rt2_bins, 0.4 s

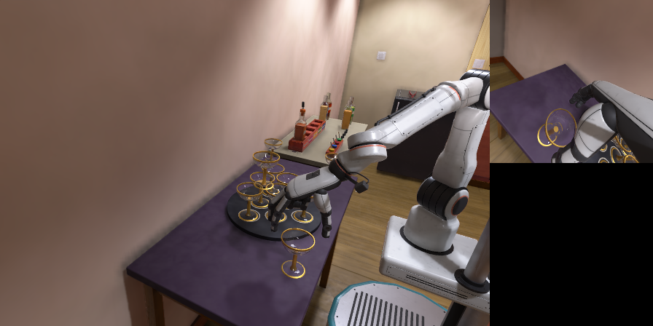R 422 377 156, 0 0 -100, 96 28 0, 124, tips 21 -6 177, 34 139 178, 9 139 178, -14 57 94, -30 55 85. Base. Camera 245 1079 674, 42 -81 -42, -87 -48 5

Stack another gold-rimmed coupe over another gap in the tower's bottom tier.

0 129 129 101 128 128 128 81 128 141 128 128 114 128 128 114 128 128 128 128 128 128 128 128 128 128
